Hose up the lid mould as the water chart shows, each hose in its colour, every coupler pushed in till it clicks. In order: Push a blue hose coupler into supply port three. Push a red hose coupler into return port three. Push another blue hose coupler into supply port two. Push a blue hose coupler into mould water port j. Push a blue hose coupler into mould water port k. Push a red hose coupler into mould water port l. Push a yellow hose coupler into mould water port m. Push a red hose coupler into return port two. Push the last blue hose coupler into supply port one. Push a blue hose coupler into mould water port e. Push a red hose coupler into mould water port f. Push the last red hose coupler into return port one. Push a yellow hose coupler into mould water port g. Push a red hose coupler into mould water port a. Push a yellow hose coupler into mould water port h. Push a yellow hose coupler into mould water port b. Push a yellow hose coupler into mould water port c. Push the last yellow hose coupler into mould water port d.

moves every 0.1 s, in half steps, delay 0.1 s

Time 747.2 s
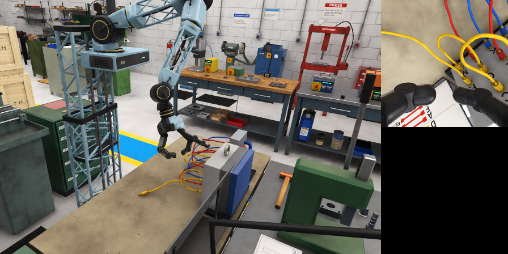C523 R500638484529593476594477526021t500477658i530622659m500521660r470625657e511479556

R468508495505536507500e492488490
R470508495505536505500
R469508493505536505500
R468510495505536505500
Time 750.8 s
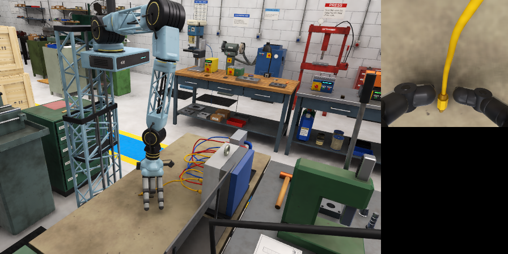C523 R468685479491599491530494405021t500477658i530622659m500521660r470625657e482502502

Rt500501500i500502498m500498500
Rt500504500m500495500
hold
Rt500504500m500495500
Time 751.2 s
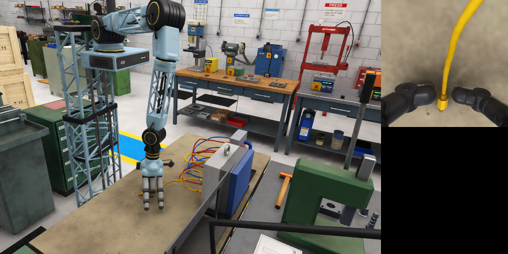C523 R468685479491599491530494405017t500478658i530622660m500518660r470625657e482502502

Rt500504500m500495500
Rm500495500
Rt500504500m500495500
Rt500504500m500495500
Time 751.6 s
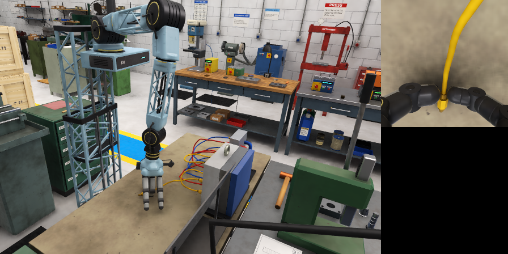C523 R468685479491599491530494405007t500482658i530621660m500513660r470625657e482502502

Rt500504500m500495500
Rt500501500m500495500
Rt500501499m500497498
Rt500504497i500501499m500494496r500497503
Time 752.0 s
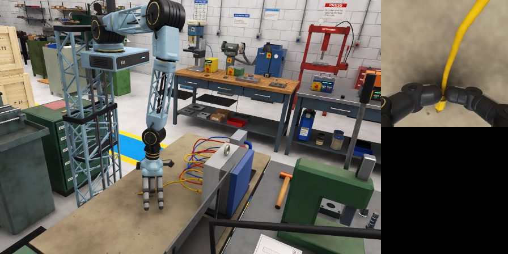C523 R468685479491599491530494405002t500484659i530621660m500510661r470625657e482502502

Ri500499501r500495504
Rt500504498i500498501m500494497r500494505
Rt500505498i500498502m500493497r500495504
Ri500497502m500492496r500493505
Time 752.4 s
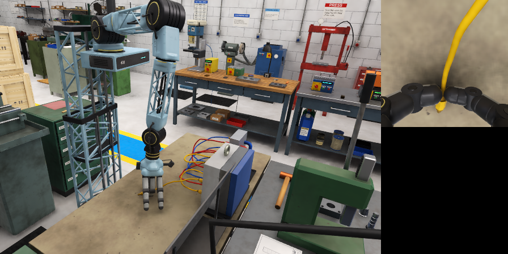C523 R468685479491599491530494405001t500485658i530619662m500509660r470620661e482502502

Ri500494505r500492506
R500496500t500506497m500491495r500492505
R502476500i500495504m500490495r500493505
R504450501t500507496i500499501m500490494r500494504
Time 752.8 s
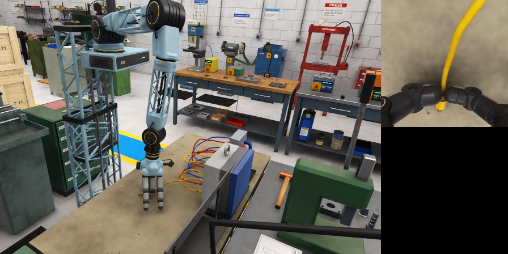C523 R468684479491599491530494405000t500485658i530614666m500509660r470611667e482502502

R506426499m500489493r500494504
R509414498500496500500t500508496i500499500m500488493r500495503
R509420498498486500500r500496502
R508436502498474502500t500509495i500498501m500487492r500496502
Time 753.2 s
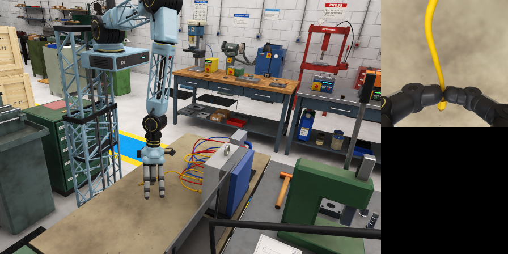C523 R469667479492599490533493406000t500485658i530611668m500509660r470605671e479487504

R508452502497466503500i500501499m500486492r500495502
R508460500496464501500t500509495i500502498m500485491r500494503
R506464499496462501500i500503498r500494503e536476549
R506466501494462501500e541482554
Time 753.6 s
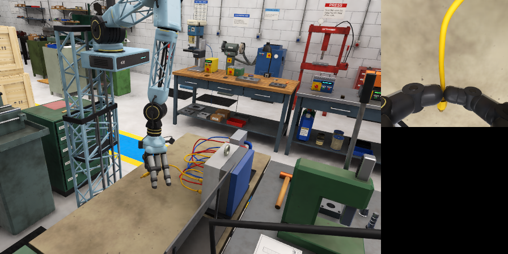C523 R471657479494599485556491417000t500486658i530605672m500509660r470599674e482477512

R507470504494464501500e538488551
R506470501494464501500e536490551
R508470500494462499500e537492553
R510472502494462499500i500502498r500498501e536496551
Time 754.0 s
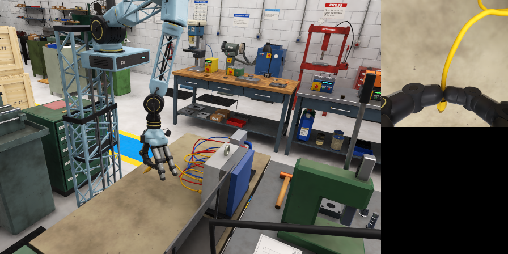C523 R472650479499598480577488437000t500486658i530606672m500509660r470596676e490473523

R512476503494464499500e532498548
R512476503496464499500e529500545
R514478501497462497500e528502541
R516478502495462497500e525502536
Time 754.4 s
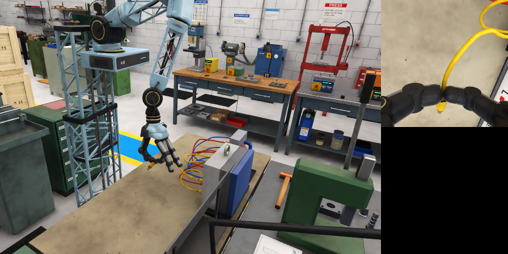C523 R475644479507597478591485462000t500486658i530602674m500508660r470595676e497472533

R518482504495464497500e520504531
R520484502495464497500e517504526
R522486503495462497500e515506524
R522486503497462495500e514508520
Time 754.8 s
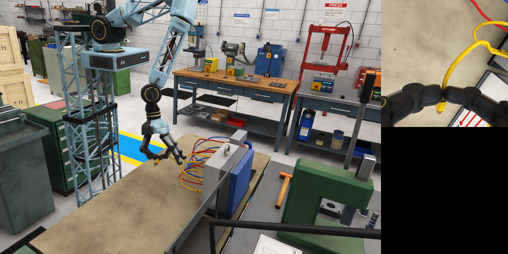C523 R480640480515596477598482490000t500486658i530602674m500508660r470595676e501473540

R523490505497464495500e510508512
R523492505497464495500e508508508
R524494503497462495500t500510495e507512506
R525496506499462494500e506512501
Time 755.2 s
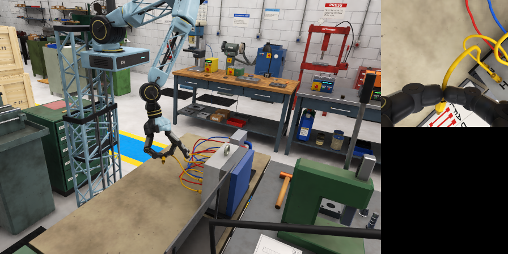C523 R485638481524595480596479519000t500486658i530601674m500508660r470595676e504474543

R527498506499462494500m500485491e503512497
R528498502497464493500e501510494
R528500502499464494500e502514492
R528500504499462494500
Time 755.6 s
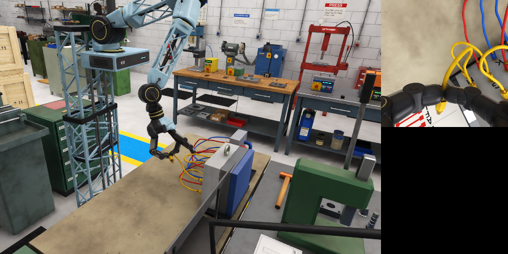C523 R492638482533594487586476546000t500486658i530601674m500509661r470595676e505477543

R528502502499462494500
R529504500501464494500
R529504498501464494500
R531506497501462494500
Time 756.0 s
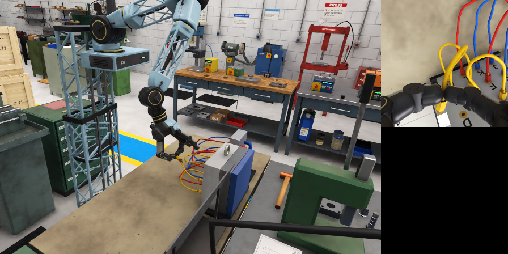C523 R498639482538592498568474568000t500486659i530601674m500509661r470595676e505480541

R534508495502462492500
R532514493502464492500
R534518487501464494500
R536522484503468497500
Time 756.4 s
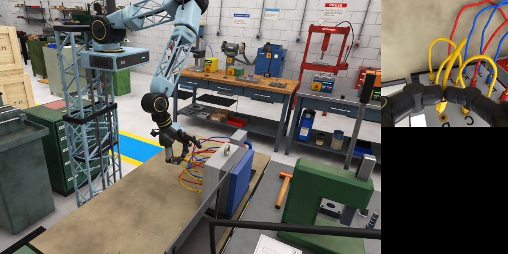C523 R505641481541591510545470584000t500486659i530601674m500509661r470595676e505484537

R537526482503482497500
R533526483e506532493
R521516490
hold
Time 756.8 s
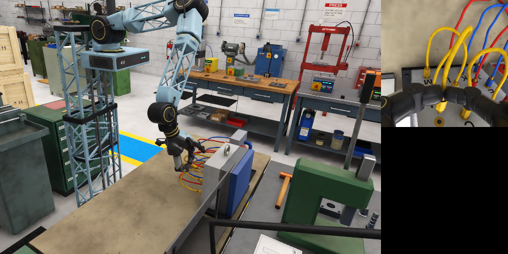C523 R513646478541590516534469589000t500486659i530601674m500508661r470595676e505492534

hold
hold
R507496497
R515494495498502500500
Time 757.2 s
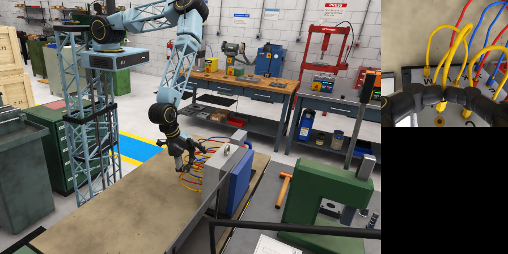C523 R513646478541590516535469588000t500486659i530601674m500508661r470595676e505493534

R520492494498504500500
R517494496498504498500
R513496495
R509500496
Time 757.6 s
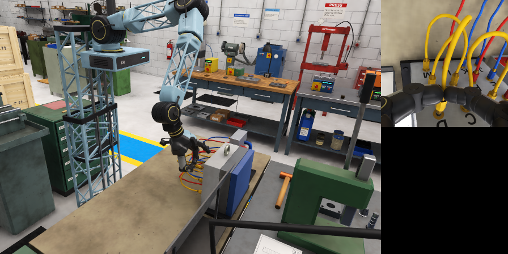C523 R517645476542589514536469588000t500486659i530601674m500508661r470595676e506492535

R509504498
R509504498
R507502497
R507502497
